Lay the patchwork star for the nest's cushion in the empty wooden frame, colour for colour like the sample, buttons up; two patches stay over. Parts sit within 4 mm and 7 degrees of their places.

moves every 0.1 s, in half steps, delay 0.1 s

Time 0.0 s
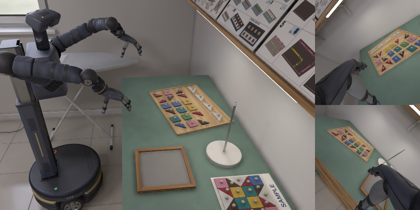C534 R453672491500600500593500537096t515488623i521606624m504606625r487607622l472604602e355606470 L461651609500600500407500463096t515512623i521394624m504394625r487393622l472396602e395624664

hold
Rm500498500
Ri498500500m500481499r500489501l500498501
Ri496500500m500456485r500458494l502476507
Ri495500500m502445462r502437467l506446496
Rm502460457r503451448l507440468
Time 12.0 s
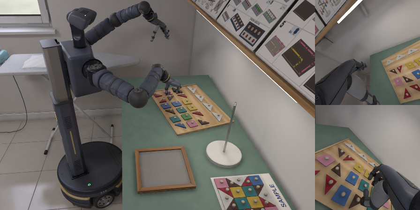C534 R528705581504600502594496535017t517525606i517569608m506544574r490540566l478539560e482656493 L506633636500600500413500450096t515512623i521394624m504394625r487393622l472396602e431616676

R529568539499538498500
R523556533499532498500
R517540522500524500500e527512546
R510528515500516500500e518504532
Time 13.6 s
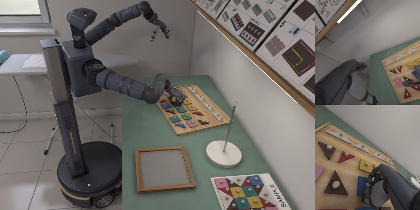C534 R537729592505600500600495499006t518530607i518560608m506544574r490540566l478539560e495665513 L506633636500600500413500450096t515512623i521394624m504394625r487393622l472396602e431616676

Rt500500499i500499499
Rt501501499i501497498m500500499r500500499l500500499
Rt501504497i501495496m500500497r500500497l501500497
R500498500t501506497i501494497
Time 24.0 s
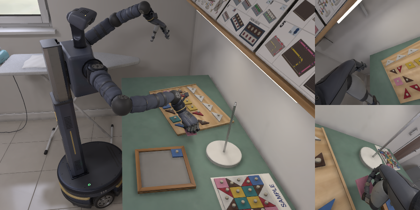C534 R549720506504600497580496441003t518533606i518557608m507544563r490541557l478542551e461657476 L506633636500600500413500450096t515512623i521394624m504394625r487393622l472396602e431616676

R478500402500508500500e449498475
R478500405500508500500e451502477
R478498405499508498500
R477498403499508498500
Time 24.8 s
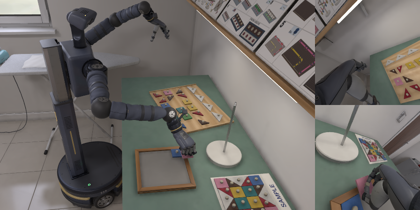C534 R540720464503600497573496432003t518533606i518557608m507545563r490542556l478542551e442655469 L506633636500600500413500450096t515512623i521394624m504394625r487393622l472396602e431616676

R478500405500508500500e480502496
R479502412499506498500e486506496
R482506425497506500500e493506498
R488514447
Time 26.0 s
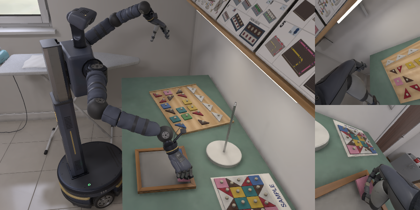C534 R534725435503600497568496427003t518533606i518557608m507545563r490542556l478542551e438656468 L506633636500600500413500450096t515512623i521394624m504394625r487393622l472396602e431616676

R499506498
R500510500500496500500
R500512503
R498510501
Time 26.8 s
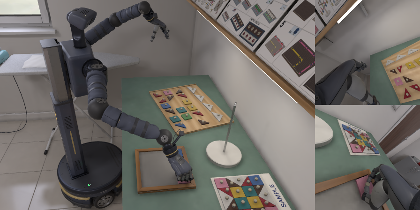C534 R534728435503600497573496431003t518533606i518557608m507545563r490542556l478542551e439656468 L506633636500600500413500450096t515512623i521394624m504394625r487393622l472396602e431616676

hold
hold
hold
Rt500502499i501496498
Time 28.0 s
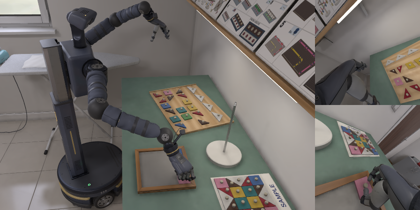C534 R534725435503600497573496431014t518527606i518566607m507544566r490541558l478541553e439656468 L506633636500600500413500450096t515512623i521394624m504394625r487393622l472396602e431616676

R494488563500484500500t499500500m500500504r500499503l501498503
R491494584500476500500m500500503r500500502
R489498597500468500500r500500502l500500502e469502495
R489498603500464500500r500500502l500500502
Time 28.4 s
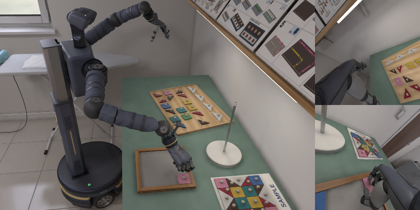C534 R533722447503600497580495440013t517527606i517567608m507543573r490539563l479538557e434654467 L506633636500600500413500450096t515512623i521394624m504394625r487393622l472396602e431616676

R490500604501464502500r500500502
R490500601501466502500l500500501
R490500601502464499500
R490500601502464499500e494502500
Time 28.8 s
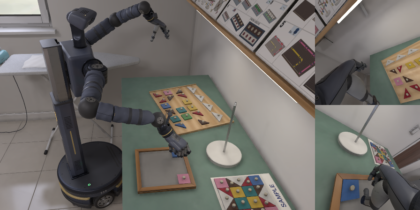C534 R531722469504600497592495462013t517527606i517567608m507543574r490540565l478538559e429654466 L506633636500600500413500450096t515512623i521394624m504394625r487393622l472396602e431616676

R489500603501464502500r500500501e503504500
R489500603501466502500e506502500
R490500601503466500500
R490500601501464502500
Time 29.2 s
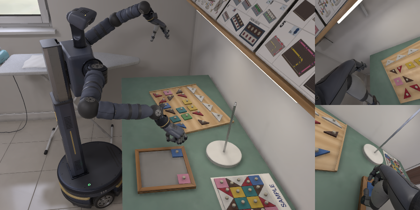C534 R528722491505600499599495488013t517527606i517567608m507543574r490540566l478539559e429654466 L506633636500600500413500450096t515512623i521394624m504394625r487393622l472396602e431616676

R490500601500464500500
R490500601500464500500
R490500601502464499500e534506505
R489500603501466502500e542510509
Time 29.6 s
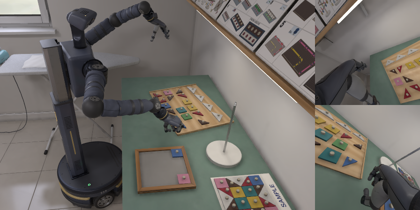C534 R526722513505600500599495514013t517527606i517567608m507543574r490540566l478539559e434653467 L506633636500600500413500450096t515512623i521394624m504394625r487393622l472396602e431616676

R490500604501466502500e549508510
R490500601500464500500e552506513
R490498601502464499500e554506516
R489500603500464500500
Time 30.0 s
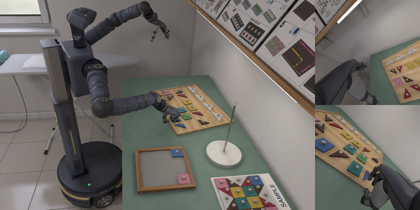C534 R524722535504600501592496539013t517527606i517567608m507543574r490540566l478539559e444655469 L506633636500600500413500450096t515512623i521394624m504394625r487393622l472396602e431616676

R490500601500466500500
R490500601501466502500
R490500601503464500500
R490500601502464499500
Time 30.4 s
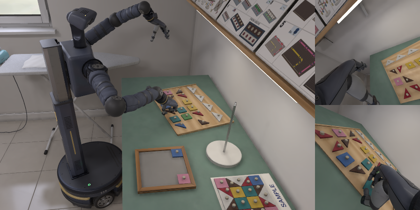C534 R522722557503600502579496562013t517527606i517567608m507543574r490540566l478539559e458657475 L506633636500600500413500450096t515512623i521394624m504394625r487393622l472396602e431616676

R489502600500466500500
R491508590500470500500
R493514575500474500500
R495514549500482500500
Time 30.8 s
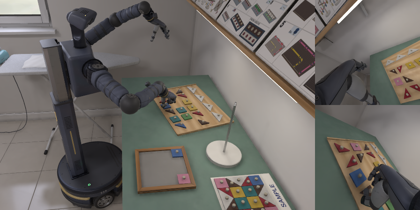C534 R519723578503600503561496579013t517527606i517567608m507543574r490540566l478539559e473659484 L506633636500600500413500450096t515512623i521394624m504394625r487393622l472396602e431616676

R497510527502488499500
R498504513
R498500504500498500500
hold
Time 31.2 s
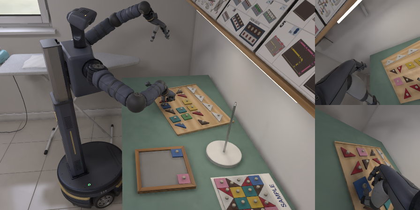C534 R519725585503600504552495585013t517527606i517567608m507543574r490540566l478539559e478661489 L506633636500600500413500450096t515512623i521394624m504394625r487393622l472396602e431616676

hold
R500514500t501504500i501496500
R500526497t501505500i501495500
R499522498i500495500
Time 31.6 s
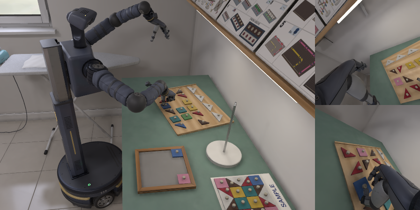C534 R519726585503600503552496585012t517528606i517566608m507543574r490540566l478539559e478661489 L506633636500600500413500450096t515512623i521394624m504394625r487393622l472396602e431616676

R500512500i500495500
Rt500501500i501495500e502494499
Rt500502500i501495500
Rt500503500i500499500
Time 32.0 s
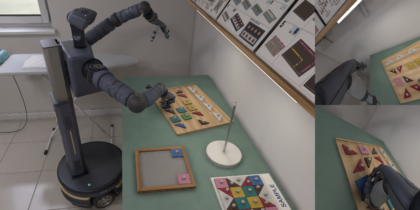C534 R519729585502600503552496585005t518532607i518560608m507543574r490540566l478539559e479661490 L506633636500600500413500450096t515512623i521394624m504394625r487393622l472396602e431616676

Rt500501499i500499499r500500499
Rt500503497i500496497m500500498r500501498l501501498
R500498500t500504497i501494497m500500497r500500497l501501497
R500488500m500500497r500500497
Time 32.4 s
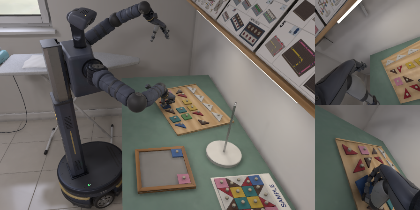C534 R519729585503600504552496585003t518533606i518558608m507543573r490540565l479539559e479661490 L506633636500600500413500450096t515512623i521394624m504394625r487393622l472396602e431616676

R500478500t500505498i501493497m500500497r500500497l501500498
R499470496m500500497r500500497l500500498
R497466487m500500497r500500497l500500498
R494466466m500500497r500500497l500500498
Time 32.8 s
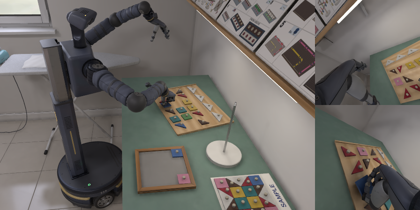C534 R519725585503600504552496585002t518533606i518558608m507543569r490540562l479539555e478660489 L506633636500600500413500450096t515512623i521394624m504394625r487393622l472396602e431616676

R490472443500502500500
R486486420500504500500t501505498m500500497r500501497l500501498
R484496403501506502500
R483500395501506502500
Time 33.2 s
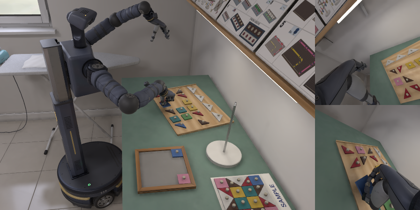C534 R517720573503600503553496584002t518534606i518558608m507543566r490540558l479540553e468658481 L506633636500600500413500450096t515512623i521394624m504394625r487393622l472396602e431616676

R483498395500504500500m500501498r499501499l500501499e407490454
R483500395498504501500e410494464
R483500395498506501500e411496471
R483500395500506500500m500501500r500502499
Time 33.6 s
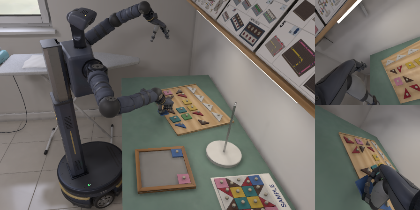C534 R513720551503600504557495582003t518533606i518558608m507544563r490541557l478541551e448656470 L506633636500600500413500450096t515512623i521394624m504394625r487393622l472396602e431616676

R483500395500506500500
R483500395
R483500395498504501500
R483500395498506501500e435514496
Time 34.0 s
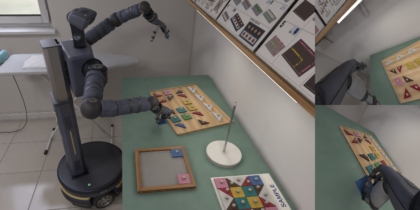C534 R510720528503600504560495580003t518533606i518558608m507545563r490543556l478541551e429655466 L506633636500600500413500450096t515512623i521394624m504394625r487393622l472396602e431616676

R484500397500506500500
R484500397500506500500
R483500395498506501500
R483500395498506501500
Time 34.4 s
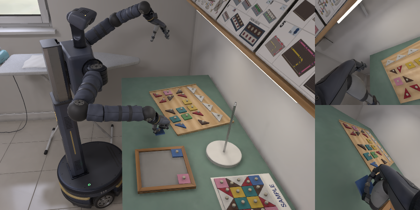C534 R506720505503600504563495577003t518533606i518558608m507545563r490543556l478541551e416658466 L506633636500600500413500450096t515512623i521394624m504394625r487393622l472396602e431616676

R483500395
R483500395500504500500
R483500395500506500500
R483500395498506501500
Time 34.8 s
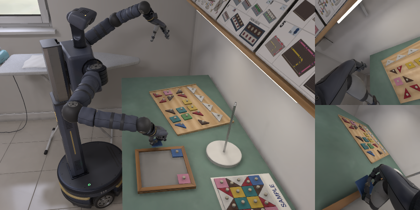C534 R503720483503600504566495575003t518533606i518558608m507545563r490543556l478541551e411660467 L506633636500600500413500450096t515512623i521394624m504394625r487393622l472396602e431616676

R482500397498506501500
R484500397500506500500
R484500397500506500500
R484500397498506501500
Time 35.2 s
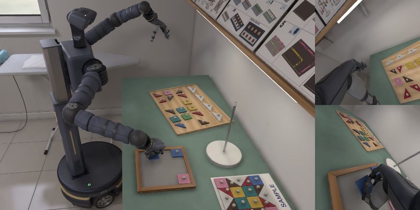C534 R499720460503600504569495572003t518533606i518558608m507545563r490543556l478541551e411663467 L506633636500600500413500450096t515512623i521394624m504394625r487393622l472396602e431616676

R483500398497504500500
R484504408497504500500
R488508423498504501500
R494514447498504501500
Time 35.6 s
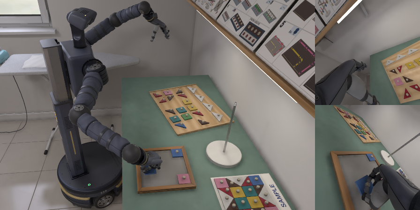C534 R496720439504600504572495569003t518533606i518558608m507545563r490543556l478541551e419664466 L506633636500600500413500450096t515512623i521394624m504394625r487393622l472396602e431616676

R496520469
R497520484
R498514494
hold
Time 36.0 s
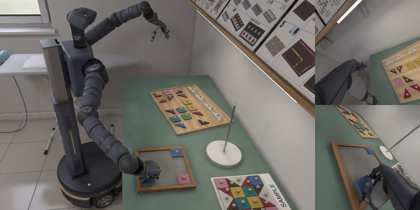C534 R495724430504600503573495568003t518533606i518558608m507545563r490543556l478541551e426666467 L506633636500600500413500450096t515512623i521394624m504394625r487393622l472396602e431616676

hold
hold
R501502502500506500500
R501504502500510500500
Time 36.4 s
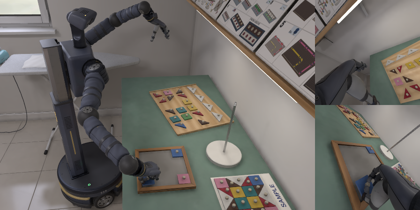C534 R495725430503600503573496568003t518533606i518558608m507545563r490543556l478541551e426667467 L506633636500600500413500450096t515512623i521394624m504394625r487393622l472396602e431616676

R498508501
R498510501
R500512500
R500510500
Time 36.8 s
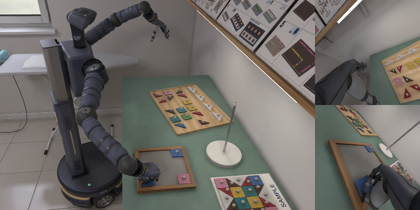C534 R495726430503600503576496565003t518533606i518558608m507545563r490543556l478541551e425667467 L506633636500600500413500450096t515512623i521394624m504394625r487393622l472396602e431616676

R499506498
R495504497
R495502494
R496502495
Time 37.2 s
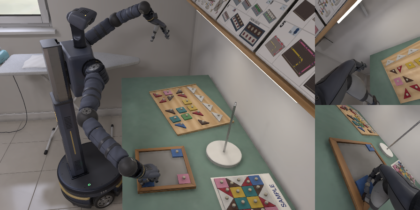C534 R494728430503600503576496565003t518533606i518558608m507545563r490543556l478541551e425668467 L506633636500600500413500450096t515512623i521394624m504394625r487393622l472396602e431616676

R499500498
hold
hold
Rt500504498i501495498
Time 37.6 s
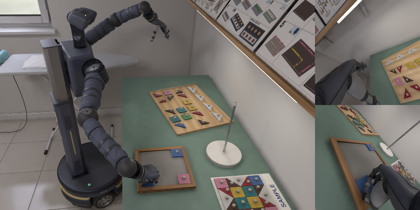C534 R494728429503600503576496565003t518533606i518558608m507545563r490543556l478541551e426668467 L506633636500600500413500450096t515512623i521394624m504394625r487393622l472396602e431616676

R499498498t500501499i500498499
Rt500499500i500501500
R500496500t500497501i500502500
R500488500t500496500i500503500
R498482501t500495501i500504499
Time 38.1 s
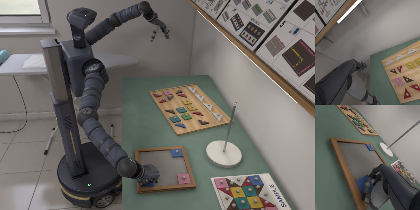C534 R494728429503600503576496565005t518532607i518560608m507545563r490543556l478541551e426668467 L506633636500600500413500450096t515512623i521394624m504394625r487393622l472396602e431616676

R500476506t500496500i499506500m500499505r500498503l500499502
R500474516t499498500i499505500m500499506l501498505
R506480540500498500500m500500506r500498507l500499504
R510488563500494500500m499500506r500500504
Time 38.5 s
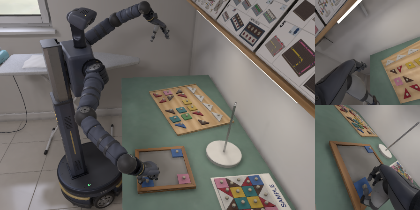C534 R494723431503600503576496565013t518527607i517566608m507544567r490541558l478540553e423666467 L506633636500600500413500450096t515512623i521394624m504394625r487393622l472396602e431616676

R513494585500490500500m499499505r500500503l500500502e457488500
R514496599502488499500r500500502
R515498606502488499500r500500502
R517500605500488500500r500500502l501500502
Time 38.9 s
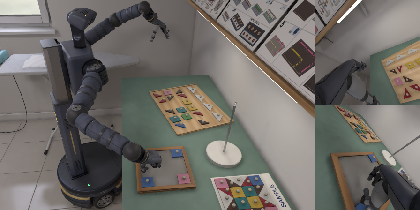C534 R497722448503600503572496570013t517527607i517567608m506543573r490541563l478540557e414664467 L506633636500600500413500450096t515512623i521394624m504394625r487393622l472396602e431616676

R516500603500488500500r500500502
R516500603503488500500
R514500604503486500500r500499501l500500501
R515500606502486499500
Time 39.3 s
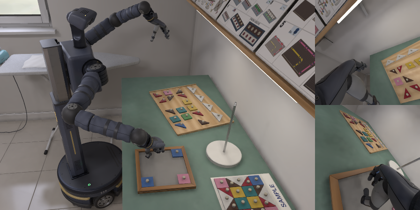C534 R500722470503600503565496576013t517527607i517567608m506543574r490541566l479540559e410663467 L506633636500600500413500450096t515512623i521394624m504394625r487393622l472396602e431616676

R517500605500488500500
R517498605500488500500
R516498603502486499500
R516500603502486499500
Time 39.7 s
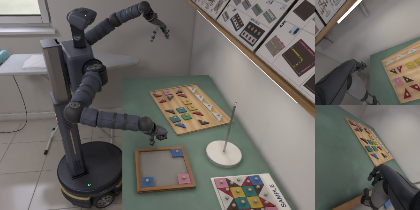C534 R503722493502600503558496582013t517527607i517567608m506543574r490540566l479540559e414661466 L506633636500600500413500450096t515512623i521394624m504394625r487393622l472396602e431616676

R516500603500488500500
R517500605500488500500
R517498605502488499500
R516498603502488499500
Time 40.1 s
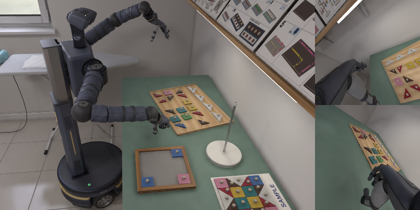C534 R507722515502600503550496587013t517527607i517567608m506543574r490540566l479540559e423658466 L506633636500600500413500450096t515512623i521394624m504394625r487393622l472396602e431616676

R516500603500488500500
R514500604500486500500
R514498604502486499500
R517498605502488499500
